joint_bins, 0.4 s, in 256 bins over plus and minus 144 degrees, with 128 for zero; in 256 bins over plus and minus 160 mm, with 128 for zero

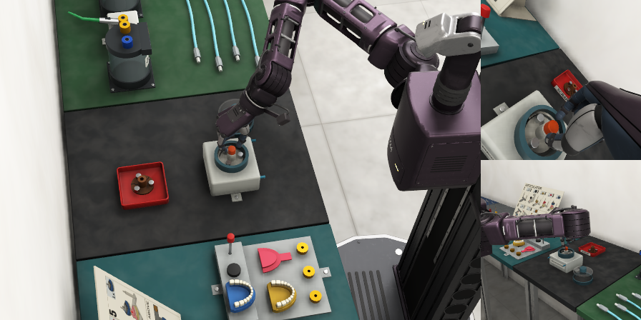R joints 105 53 -112 129 55 -59 69, 461 -118 106, 0 0 -100, 95 31 0, 13, tips 12 22 104, 13 56 105, 6 38 54, -8 35 47, -18 35 43. Torso joints 608. Base. Camera 592 980 1566, -8 -58 -81, -100 9 3

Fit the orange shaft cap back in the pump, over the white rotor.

128 128 128 128 129 128 128 41 128 128 128 127 128 128 128 128 131 128 127 132 128 127 131 128 128 128 128
